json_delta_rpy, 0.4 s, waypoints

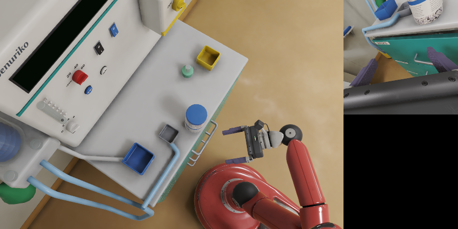R 251 -80 874, 71 60 -37, 53 -80 -29, 110. Camera 316 181 1917, 16 -23 -96, -84 -55 -1

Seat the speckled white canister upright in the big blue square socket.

{"arm": {"position": {"x": 34.7, "y": -4.8, "z": 58.4}, "rotation": {"roll": -9.8, "pitch": 6.7, "yaw": -21.0}}}
